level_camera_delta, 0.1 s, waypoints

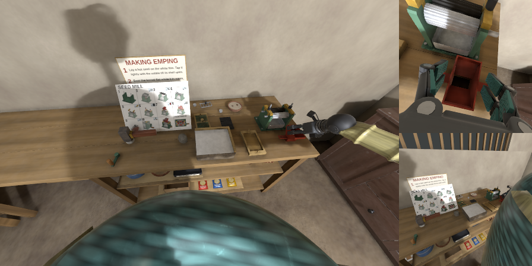R 570 585 512, -4 82 57, 100 0 6, 82. Camera 674, 0 77 64, 100 0 0

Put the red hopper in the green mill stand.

R500506500500500500500
